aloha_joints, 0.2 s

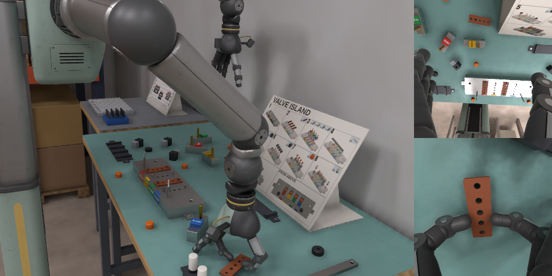R joints 80 89 -120 101 -50 -7 -17, 317 -548 10, 0 0 -100, -45 89 0, 22, tips 0 -23 129, 23 95 135, 0 16 131, -23 97 134. L joints 123 0 -122 82 -63 37 -98, 559 -20 319, 0 0 -100, 0 -100 0, 126, tips 0 76 145, 23 -74 147, 0 -74 147, -23 -74 147. Torso joints 870. Base. Camera -54 -1141 534, 41 85 -32, 90 -42 4
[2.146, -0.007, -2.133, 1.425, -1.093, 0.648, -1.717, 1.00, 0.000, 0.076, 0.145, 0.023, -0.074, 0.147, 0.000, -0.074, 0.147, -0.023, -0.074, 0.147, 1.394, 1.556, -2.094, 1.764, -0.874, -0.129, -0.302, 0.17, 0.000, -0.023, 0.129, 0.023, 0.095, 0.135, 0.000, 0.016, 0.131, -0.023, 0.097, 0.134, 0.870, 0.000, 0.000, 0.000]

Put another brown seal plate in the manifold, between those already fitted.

[2.147, -0.006, -2.133, 1.427, -1.092, 0.647, -1.717, 1.00, 0.000, 0.076, 0.145, 0.023, -0.074, 0.147, 0.000, -0.074, 0.147, -0.023, -0.074, 0.147, 1.427, 1.604, -2.043, 1.823, -0.963, -0.142, -0.291, 0.05, 0.000, -0.021, 0.128, 0.023, 0.092, 0.138, 0.000, 0.012, 0.129, -0.023, 0.097, 0.135, 0.870, 0.000, 0.000, 0.000]
